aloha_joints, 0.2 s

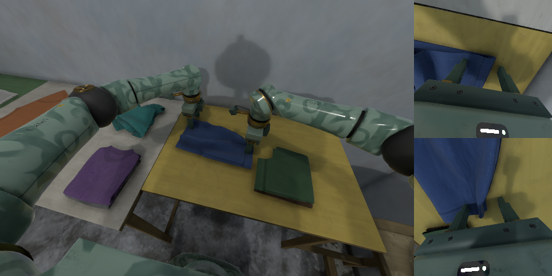R joints 93 17 -94 79 -128 96 -51, 563 -68 803, 3 0 -100, 100 -9 3, 64. L joints 90 21 -87 58 108 -96 -28, 648 176 799, 5 0 -100, 100 -8 5, 69. Torso joints 236. Base. Camera 185 16 1265, 62 14 -77, 21 -98 0
[1.565, 0.362, -1.512, 1.007, 1.879, -1.681, -0.488, 0.62, 1.618, 0.303, -1.646, 1.376, -2.242, 1.676, -0.895, 0.58, 0.236, 0.000, 0.000, 0.000]

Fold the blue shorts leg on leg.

[1.563, 0.349, -1.509, 0.981, 1.874, -1.676, -0.504, 0.62, 1.622, 0.287, -1.648, 1.337, -2.243, 1.667, -0.912, 0.58, 0.236, 0.000, 0.000, 0.000]
